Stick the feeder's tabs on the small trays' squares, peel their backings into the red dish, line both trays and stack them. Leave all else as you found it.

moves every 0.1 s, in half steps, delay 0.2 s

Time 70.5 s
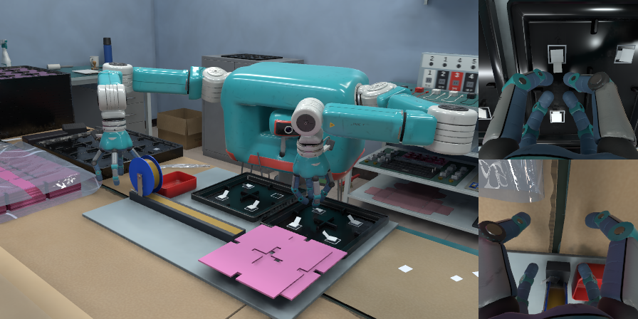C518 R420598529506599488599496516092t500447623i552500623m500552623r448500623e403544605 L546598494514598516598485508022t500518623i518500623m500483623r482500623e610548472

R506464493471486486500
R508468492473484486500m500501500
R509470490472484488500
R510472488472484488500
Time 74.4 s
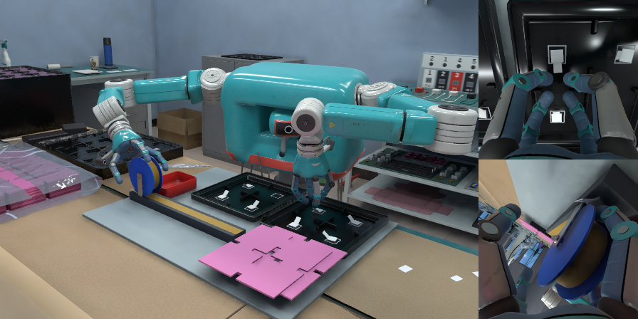C518 R441589509552559438579493560109t500439623i559500624m500561623r439500623e402558614 L546598494514598516598485508022t500518623i518500623m500483623r482500623e610548472

R497496503i507500498
R497492503i508500498
R494486507
R490482514e498484514
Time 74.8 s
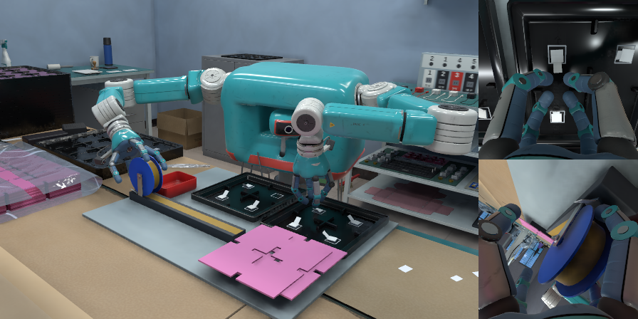C518 R440589509552559438579493560109t500439623i561500623m500561623r439500623e402558614 L546598494514598516598485508022t500518623i518500623m500483623r482500623e610548472

R484480519i498500500
R481480517i496500501
R486488513
Ri497500501
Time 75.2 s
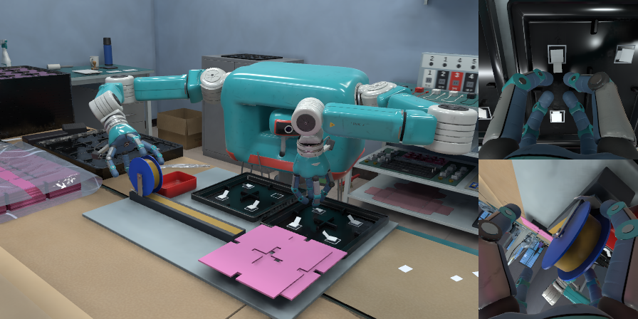C518 R437586512552559438579493560109t500439623i565500622m500561623r439500623e401555617 L546598494514598516598485508022t500518623i518500623m500483623r482500623e610547472

R501496502
hold
R502498499
R511506491
R519512483
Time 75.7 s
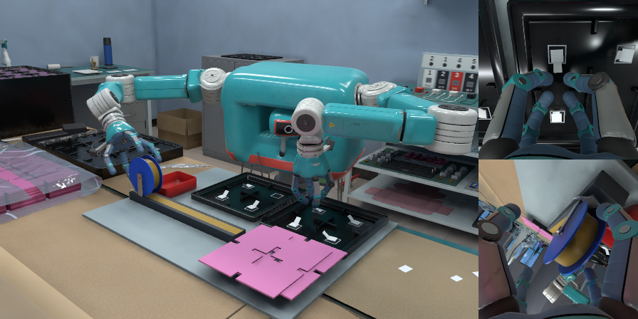C518 R436585513552559438579493560110t500438623i562500623m500561623r439500623e401554619 L546598494514598516598485508022t500518623i518500623m500483623r482500623e610548472

R522512481
R521508485
R515506490
R510504492
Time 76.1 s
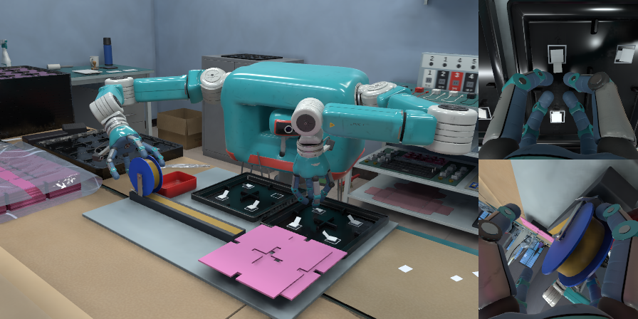C518 R439587510552559438579493560110t500438623i562500623m500561623r439500623e402556615 L546598494514598516598485508022t500518623i518500623m500483623r482500623e610548472

R507504496
R504504499
hold
Ri502500500
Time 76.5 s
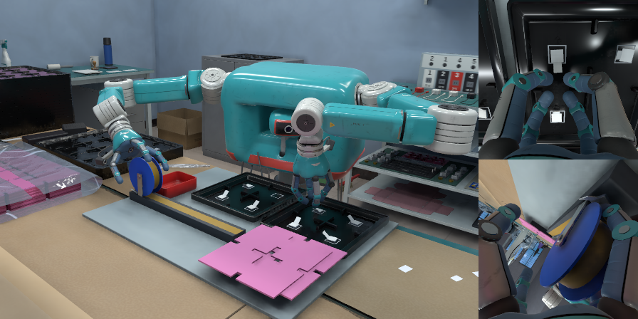C518 R442589508552559438579493560110t500438623i561500623m500561623r439500623e402558613 L546598494514598516598485508022t500518623i518500623m500483623r482500623e610548472

Ri503500500
hold
Ri504500499
R499502502
R499504504i505500499
R496502505i506500499
R496502505i507500499
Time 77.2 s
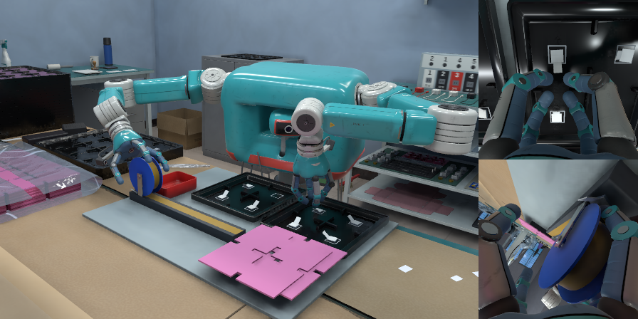C518 R442589508552559438579493560109t500439623i559500623m500561623r439500623e402558613 L546598494514598516598485508022t500518623i518500623m500483623r482500623e610548472

R496500505i509500499
R495500505
R494500507i510500498
Ri511500498
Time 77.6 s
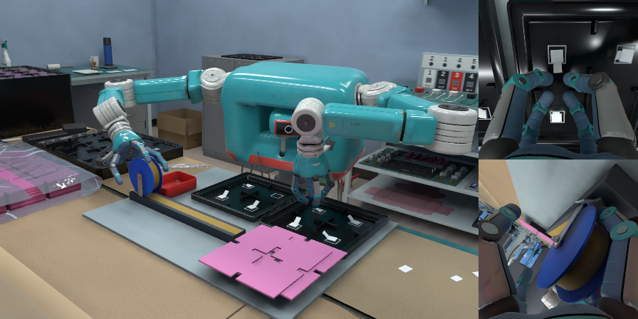C518 R441589509552559438579493560109t500439623i557500624m500561623r439500623e402558613 L546598494514598516598485508022t500518623i518500623m500483623r482500623e610548472

R496502505i512500497
Ri512500497
R499502504i513500497
Ri514500497
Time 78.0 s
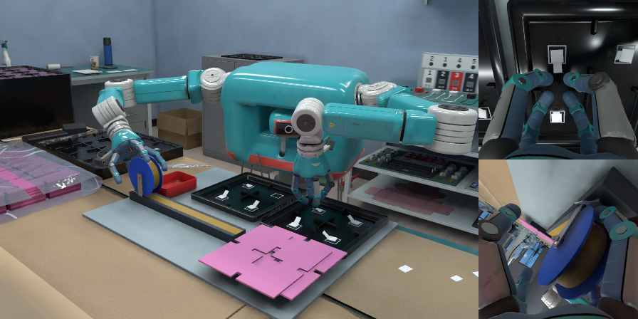C518 R440589509552559438579493561109t500439623i558500624m500561623r439500623e402558614 L546598494514598516598485508022t500518623i518500623m500483623r482500623e610548472

hold
Ri514500496
R499502504i514500496
R496498505i515500496
R491490510i515500496
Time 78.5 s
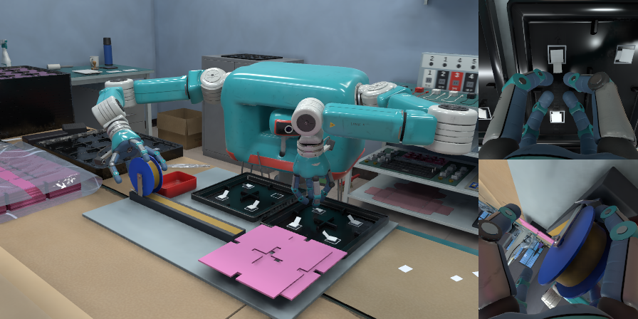C518 R440589509552559438579493560109t500439623i559500624m500561623r439500623e402558614 L546598494514598516598485508022t500518623i518500623m500483623r482500623e610548472

R485484517
R479476517504504499500i501500499e497474518
R473470515514508495500i493500502e498468508
R462464510522512494500i490500502
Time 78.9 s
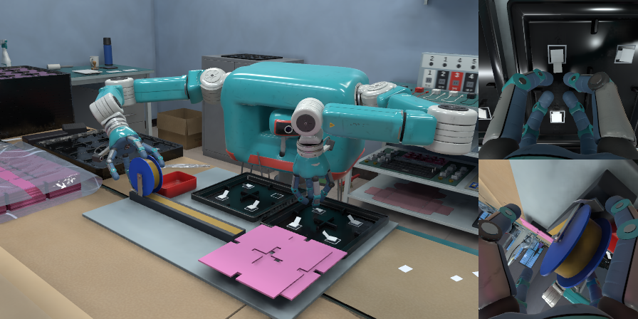C518 R438587512552559438580492560109t500439623i573500620m500561623r439500623e402557616 L546598494514598516598485508022t500518623i518500623m500483623r482500623e610548472

R451460505529516493500i492500502
R452468485531518492500
R461484460533520493500
R474504443533520495500
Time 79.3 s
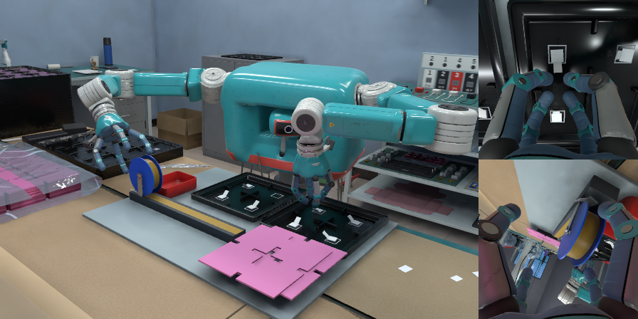C518 R428580513549567444585479549110t500438623i563500623m500561623r439500623e401550616 L546598494514598516598485508022t500518623i518500623m500483623r482500623e610548472

R490518437531522494500
R506532441530522496500
R518540449530522498500
R526542459530522498500e525498439
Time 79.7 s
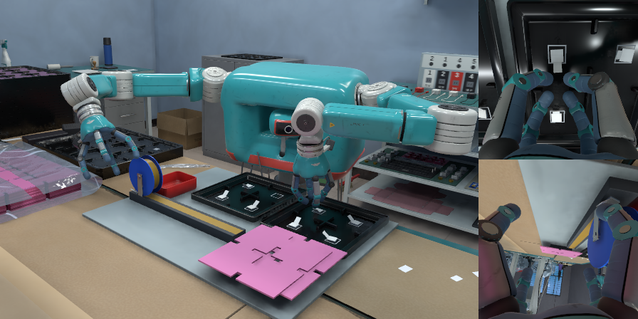C518 R424582501545577455589464528110t500438623i562500623m500561623r439500623e404548599 L546598494514598516598485508022t500518623i518500623m500483623r482500623e610548472

R529542471525522499500e522498450
R527534478521518500500
R521526485515514500500
R512514493508508502500
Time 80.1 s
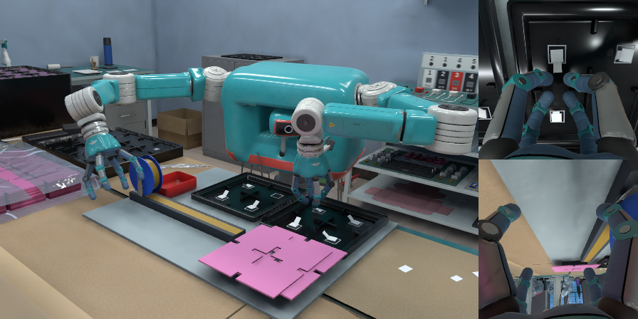C518 R429592492540585465591459505110t500438623i562500623m500561623r439500623e409549585 L546598494514598516598485508022t500518623i518500623m500483623r482500623e610547472

hold
R501496502500500500500
hold
hold
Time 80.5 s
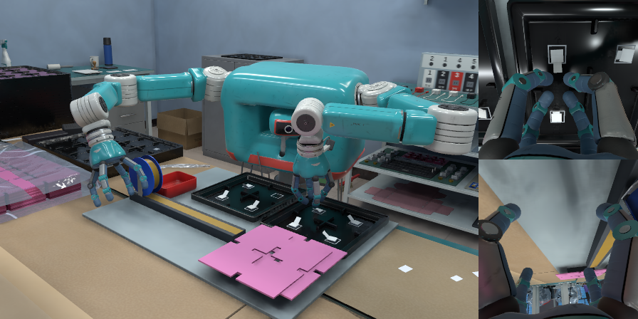C518 R432595491538587468591460498110t500438623i562500623m500561623r439500623e412549581 L546598494514598516598485508022t500518623i518500623m500483623r482500623e610547472

R505498505
R509500511
R509502513
R507500512
R506498510
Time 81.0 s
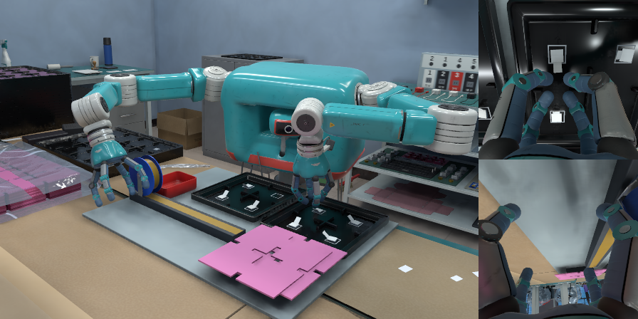C518 R432596492538587468591459498110t500438623i562500623m500561623r439500623e411549582 L546598494514598516598485508022t500518623i518500623m500483623r482500623e610547472

R500498506
R496498505
R496498505
R498496506
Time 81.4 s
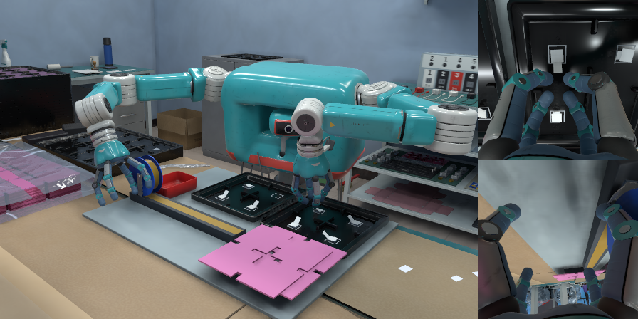C518 R433596494538587468591459499110t500438623i562500623m500561623r439500623e410549583 L546598494514598516598485508022t500518623i518500623m500483623r482500623e610547472

R496496505
R496498505
R496498505
R496498505
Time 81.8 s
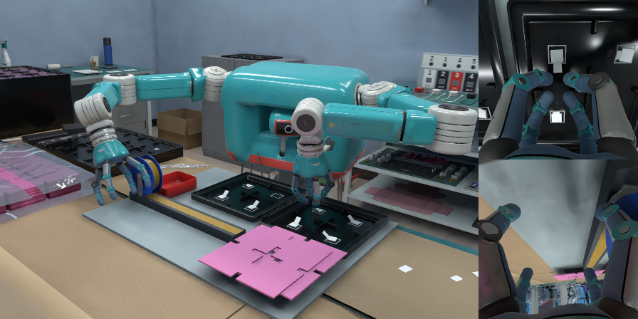C518 R432596494538587468591459498110t500438623i561500623m500561623r439500623e410549584 L546598494514598516598485508022t500518623i518500623m500483623r482500623e610547472

R496498505i502500500
R496498505
R496496505
hold
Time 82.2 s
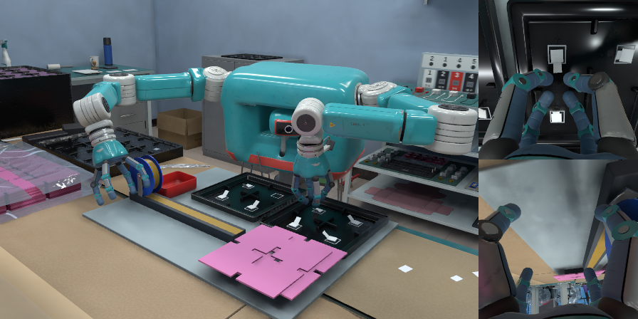C518 R432596495538587468591459498109t500438623i561500623m500561623r439500623e409549585 L546598494514598516598485508022t500518623i518500623m500483623r482500623e610547472

R496496505
hold
hold
R499494496
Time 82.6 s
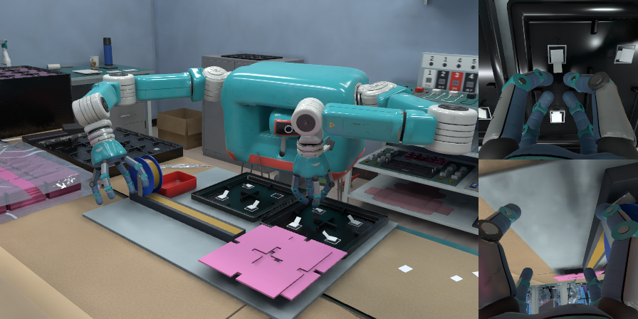C518 R431596496538587468591459498109t500439623i562500623m500561623r439500623e409549586 L546598494514598516598485508022t500518623i518500623m500483623r482500623e610547472

R495490486i499500500
R496490484
hold
hold
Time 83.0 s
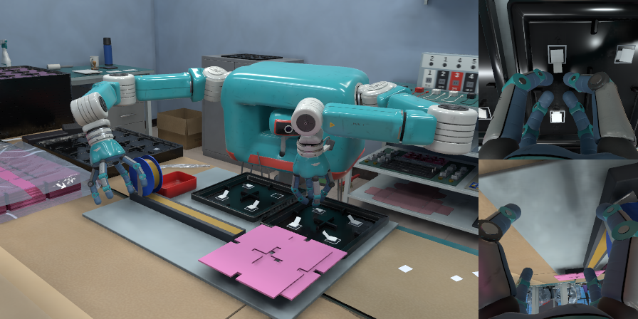C518 R430596495538587468591459499109t500439623i562500623m500561623r439500623e409549584 L546598494514598516598485508022t500518623i518500623m500483623r482500623e610547472

R502494499t500501500m500499500r501500500
R511484476t500509500i492500500m500490500r509500500
R525474453502504499500t500512500i489500500m500488500r512500500
R557466443515524498500i489500500m500488500r512500500e541472433
